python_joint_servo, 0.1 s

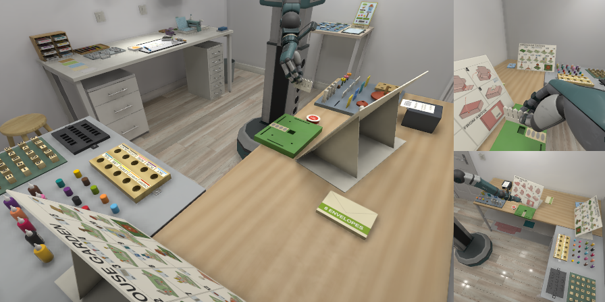R joints -33 73 63 -7 52, 691 460 1015, 6 61 -79, 99 -10 0, 0, tips 15 38 124, 24 53 126, 6 53 125. Torso joints 859. Base. Camera 1512 813 1357, -59 -51 -62, -64 77 -2
arm.servo_j([-0.583, 1.282, 1.105, -0.130, 0.915])
arm.gripper.move(0.000)
arm.move_thumb(0.015, 0.038, 0.124)
arm.move_index(0.024, 0.053, 0.126)
arm.move_middle(0.006, 0.053, 0.125)
torso.move(0.859)
base.move(0.000, 0.000, 0.000)

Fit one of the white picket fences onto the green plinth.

arm.servo_j([-0.582, 1.287, 1.096, -0.125, 0.915])
arm.move_thumb(0.016, 0.043, 0.123)
arm.move_index(0.023, 0.050, 0.125)
arm.move_middle(0.006, 0.051, 0.124)
base.move(-0.022, 0.000, 0.010)
